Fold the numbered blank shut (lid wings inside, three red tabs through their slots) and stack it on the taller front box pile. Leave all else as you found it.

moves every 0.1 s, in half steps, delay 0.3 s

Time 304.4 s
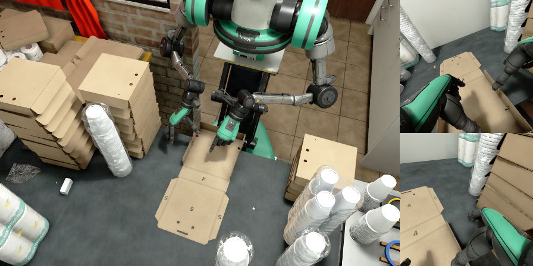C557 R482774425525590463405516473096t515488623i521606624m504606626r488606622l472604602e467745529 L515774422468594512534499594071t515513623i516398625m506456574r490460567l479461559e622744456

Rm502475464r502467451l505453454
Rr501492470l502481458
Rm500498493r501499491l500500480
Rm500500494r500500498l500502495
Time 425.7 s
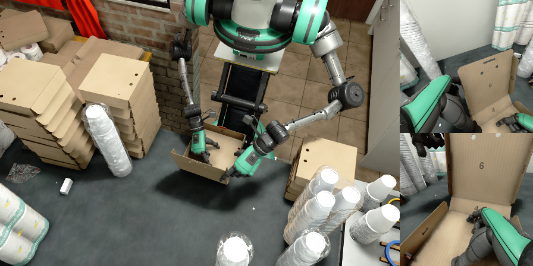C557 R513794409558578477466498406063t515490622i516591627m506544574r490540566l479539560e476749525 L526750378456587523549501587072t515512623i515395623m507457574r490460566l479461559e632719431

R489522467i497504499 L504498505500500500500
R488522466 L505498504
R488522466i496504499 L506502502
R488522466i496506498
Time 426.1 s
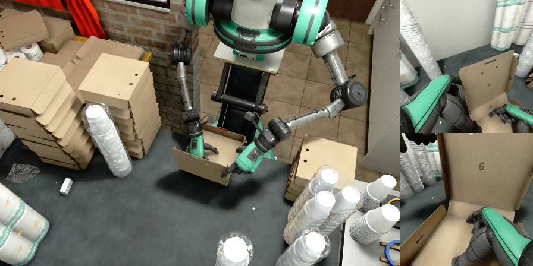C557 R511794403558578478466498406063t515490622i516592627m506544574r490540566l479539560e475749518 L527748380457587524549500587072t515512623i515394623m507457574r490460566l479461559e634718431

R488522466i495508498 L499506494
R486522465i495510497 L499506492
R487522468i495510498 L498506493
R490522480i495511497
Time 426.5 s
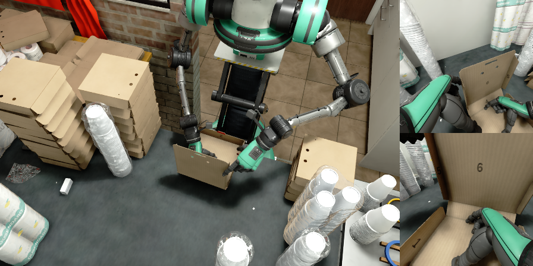C557 R509794396559578478466498406061t515490622i517589627m506544574r490540566l479539560e475748511 L529748381457587524549500587072t515512623i515394623m507457574r490460566l479461559e635717432

Ri495510498
Rt497502500i495511497
hold
Ri495512497
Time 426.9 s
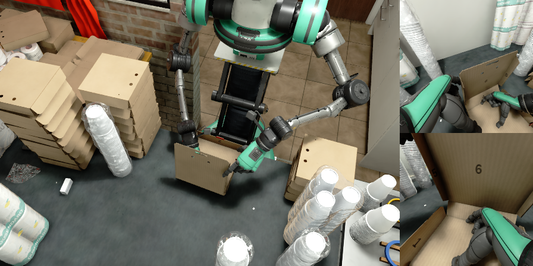C557 R508794390559578478467498406061t515491622i516590627m506544574r490540566l479539560e475747507 L529748381457587524549500587072t515512623i515394623m507457574r490460566l479461559e635718432

hold
Ri495512497
Ri495511497 L498504493
Li499502500
Ri495511498 L498502496i500501501
Rt498501500i495510498 Li500500501
Ri495511497 Li500499500
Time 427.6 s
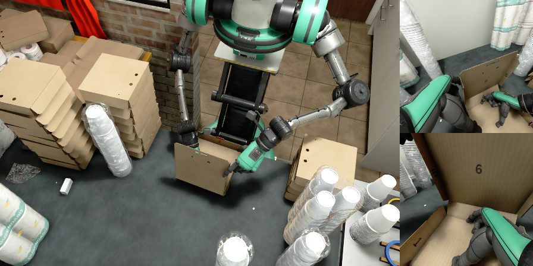C557 R508794390559578478467499406060t515492622i516591626m506544574r490540566l479539560e475747507 L528748380457587524549500587072t515512623i515394623m507457574r490460566l479461559e635718431

Ri495513496
hold
hold
hold
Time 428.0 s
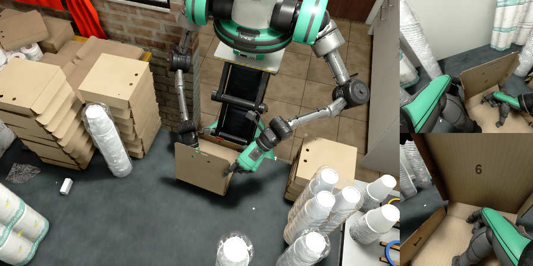C557 R508794390559578478467499406060t515492622i516591626m506544574r490540566l479539560e475747507 L528748380457587524549500587072t515512623i515394624m507457574r490460566l479461559e635718431

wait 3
Rt499500500i495513496
hold
Ri495513497
Ri495511498
hold
Ri495511496
hold
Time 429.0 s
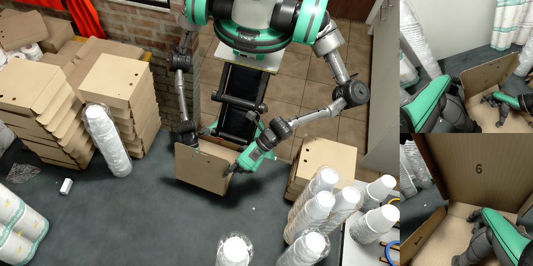C557 R508794390559578478467498406061t516493623i516594626m506544574r490540566l479539560e475747507 L528748380457587524549500587072t515512623i515394623m507457574r490460566l479461559e635718431

hold
Rt497500501
Ri495510498
Ri495510497
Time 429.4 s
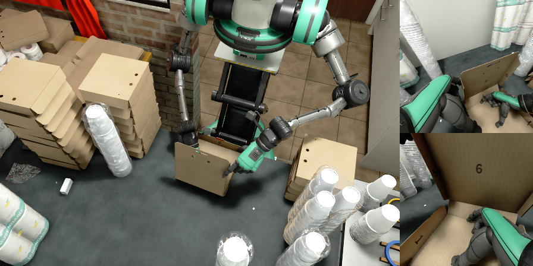C557 R508794390559578478467499406062t516492623i516594625m506544574r490540566l479539560e475747507 L528748380457587524549500587072t515512623i515394623m507457574r490460566l479461559e635718431

Rt496500500i495509497
Ri495508496
Ri495510495 L498502496
Ri495513495
Rt494501499i495515494
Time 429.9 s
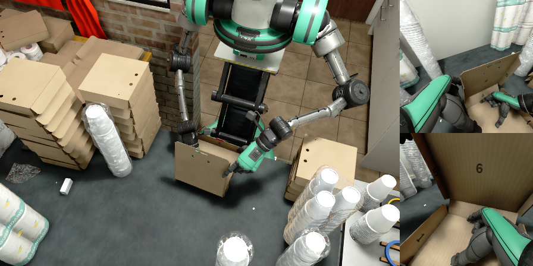C557 R508795390559578478467499406062t517492624i515596627m506544574r490540566l479539560e475747507 L528748380457587524549500587072t515512623i515394623m507457574r490460566l479461559e635718431

Ri495516493
Ri495517492
Rt494501500i495518492
Ri496518491
Ri496517492
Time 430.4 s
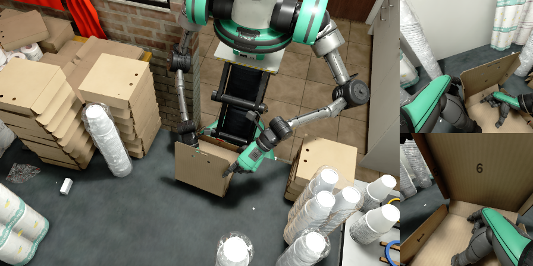C557 R508795390559578479467499406062t517493623i515598626m506544574r490540566l479539560e475747507 L528748380457587524549500587072t515512623i515394623m507457574r490460566l479461559e635718431

Rt493500500i497516492
R494518495t491500499
R490518483t491500499
R489516474t490501499i498510494
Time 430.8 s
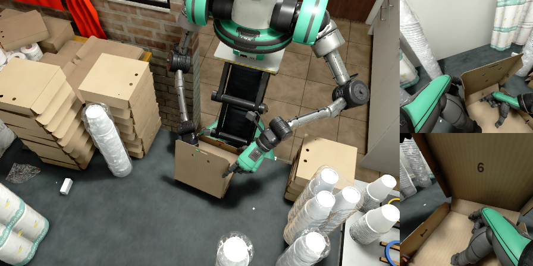C557 R508795390559578480467500406066t518494624i514606623m506544574r490540566l479539560e475747506 L528748380457587524549500587072t515512623i515394623m507457574r490460566l479461559e635718431

R489516472i499509495
R489512477t490501500
R496504489i500508496
R500494500t490502500i500507497
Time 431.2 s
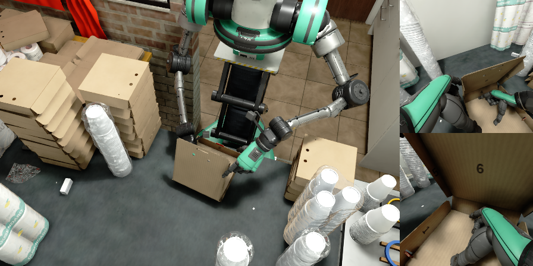C557 R506795386559578480466501406069t518492623i513609622m506544574r490540566l479539560e475745502 L528748380457587524549500587072t515512623i515394623m507457574r490460566l479461559e635718431

R503486502t492503500i501506497
R504478508i502503498
R510470517t503497500i502497501
R507462528t506495500i501493504
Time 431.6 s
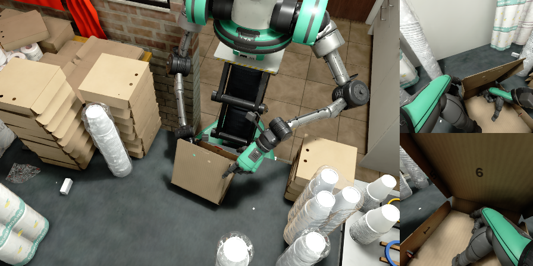C557 R506794384559579480466501406071t510492623i513613621m506544574r490540566l479539560e475745501 L528749380457587524549500587072t515512623i515394623m507457574r490460566l479461559e635718431

R500452537t507495500i501493504
R491450543499500502500
R482456544499500504500i500497501
R475464544498502509500
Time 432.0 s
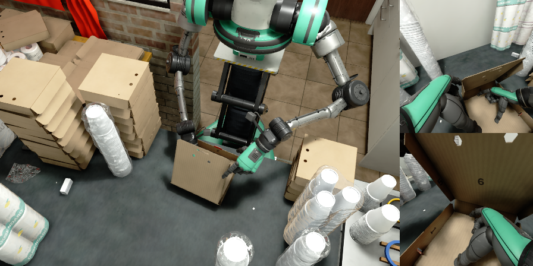C557 R507787389558579480466501406072t512489623i515610622m506544574r490540566l479539560e474746507 L528749380457587524549500587072t515512623i515394623m507457574r490460566l479461559e635718431

R474470543495504516500
R468474541493506522500
R462482542494506525500
R458490541494506525500
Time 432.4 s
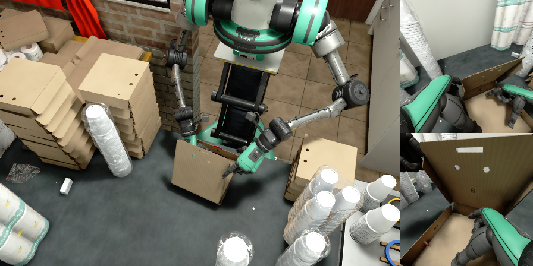C557 R503778398554581477465497406071t515488623i515605624m506544574r490540566l479539560e470747517 L528749380457587524549500587072t515512623i515394623m507457574r490460566l479461559e635718431

R456492540494506525500
R456492540495506526500e483490547
R456492540495506526500
R456494540494506525500
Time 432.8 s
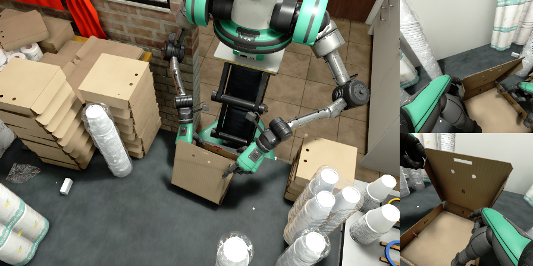C557 R494775406537588471462486409072t515488623i515606623m506544574r490540566l479539560e467746527 L528749380457587524549500587072t515512623i515394623m507457574r490460566l479461559e635718431

R456492540493506527500
R465494534495506521500
R483496517497502510500
R495500504
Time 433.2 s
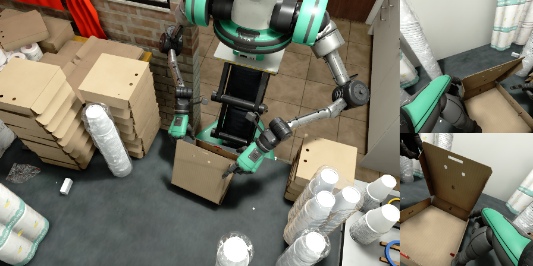C557 R483774414518592466462474411072t515488623i515606623m506544574r490540566l479539560e465743538 L528749380457587524549500587072t515512623i515394623m507457574r490460566l479461559e635718431

hold
hold
hold
hold
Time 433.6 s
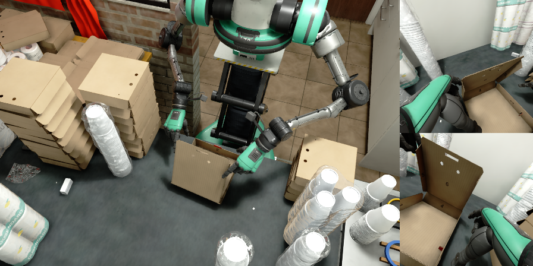C557 R479773418511592463462470412072t515488623i515606623m506544574r490540566l479539560e465742540 L528749380457587524549500587072t515512623i515394623m507457574r490460566l479461559e635718431

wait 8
L509504519
L517510537
L522518548
L520524550
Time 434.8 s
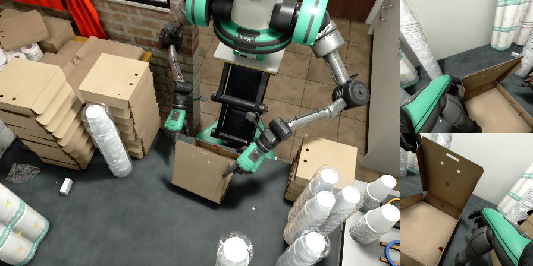C557 R480773418511593464462470412072t515488623i515606623m506544574r490540566l479539560e465742540 L528749380457587524549500587072t515512623i515394623m507457574r490460566l479461559e636718432

L519530551
L519532549
L518538546
L516542542
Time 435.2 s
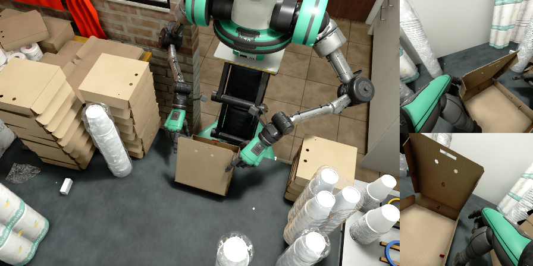C557 R480773418511592464462470412072t515488623i515606623m506544574r490540566l479539560e465742540 L532753390457587524549500587072t515512623i515394623m507457574r490460566l479461559e643718438

L513546539
L512544534
L507528520
L502510507
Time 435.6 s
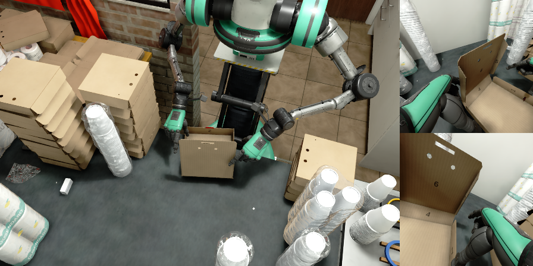C557 R480773418511593464462470412072t515488623i515606623m506544574r490540566l479539560e465742540 L536761399457587524549500587072t515512623i515394623m507457574r490460566l479461559e648719443

hold
hold
hold
hold
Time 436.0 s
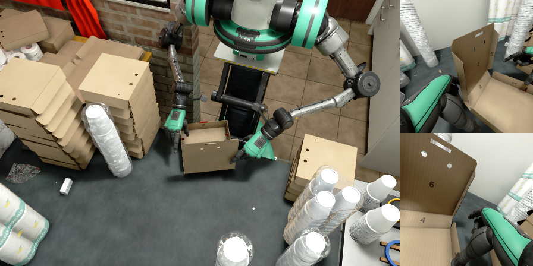C557 R480773418511593464462470412072t515488623i515606623m506544574r490540566l479539560e465742540 L537766403457587524549500587072t515512623i515394623m507457574r490460566l479461559e649719445

L503498502
L502496504
hold
hold
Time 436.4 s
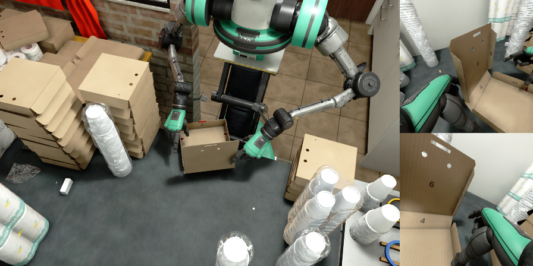C557 R480773418511593464462470412072t515488623i515606623m506544574r490540566l479539560e465742540 L537766403457587524549500587072t515512623i515394623m507457574r490460566l479461559e649719445

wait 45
R520504503509494494500
R544510505518486486500
R552514504520482483500
R549520501520480483500
